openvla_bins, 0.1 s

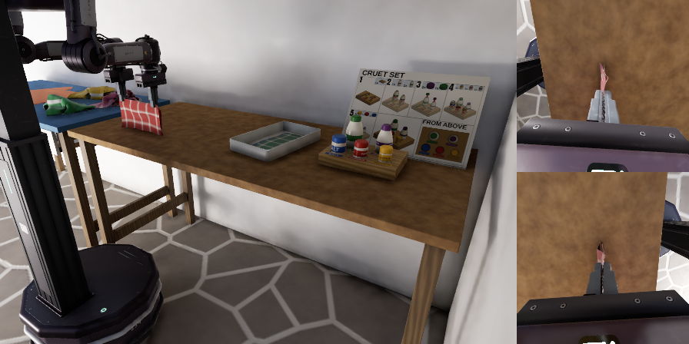R -414 -271 1342, 1 91 41, -58 34 -74, 2. L -582 -317 1451, 1 91 41, 58 -34 74, 2. Base. Camera 1232, -1 -91 -41

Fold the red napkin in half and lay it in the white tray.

131 126 131 128 121 125 7 128 128 127 128 121 125 7 128 128 128
